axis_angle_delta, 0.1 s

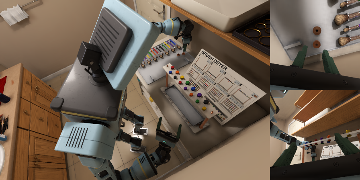R 356 -74 196, 18 71 68, 93 -35 13, 99. L 480 649 81, -1 -1 -100, -6 100 -1, 40. Base. Camera 339 -307 906, -24 51 -82, 97 14 -20

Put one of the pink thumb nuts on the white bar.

right position: 0.0 0.0 0.0
left position: 0.4 0.2 -1.3; rotation: 0.30 -0.72 0.62 0.8
base: 0.0 0.0 0.0
